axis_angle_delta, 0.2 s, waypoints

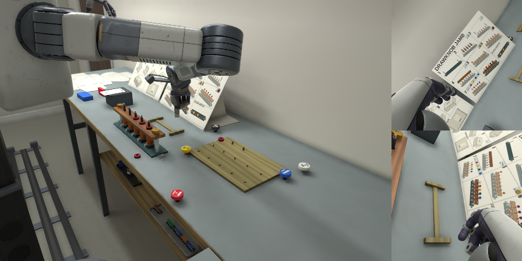R 496 -121 108, 1 1 -100, 68 73 1, 19, tips 17 23 106, 17 71 107, 7 43 74, -10 40 66, -21 39 60. L 511 377 432, 0 0 -100, -77 64 0, 96, tips 15 12 123, 21 -106 124, 4 -106 125, -13 -107 122, -28 -104 102. Base. Camera -201 -862 509, 67 61 -42, 68 -74 -1

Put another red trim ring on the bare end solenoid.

right position: 3.1 -4.6 -1.7; rotation: 0.00 0.00 1.00 6.8; gripper: 2.0; thumb: 0.0 0.0 0.0; index: 0.1 0.1 0.1; middle: 0.0 0.1 -0.1; ring: 0.0 0.0 -0.1; little: 0.0 0.0 -0.1
left position: 0.0 0.0 0.0
